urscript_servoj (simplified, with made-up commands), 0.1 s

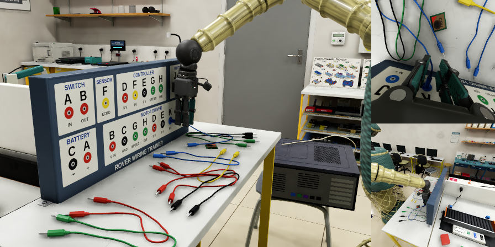R joints 124 32 41 106 -69 -56 56, 742 -163 940, 5 1 -100, 0 100 1, 24. Torso joints 636. Camera 224 888 1233, 42 -87 -25, -90 -44 1
servoj([2.1668, 0.5647, 0.7232, 1.8462, -1.2036, -0.9701, 0.9701])
rq_move(199)
set_torso([0.636])

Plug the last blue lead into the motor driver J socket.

servoj([2.1758, 0.5673, 0.7231, 1.8520, -1.2003, -0.9738, 0.9703])
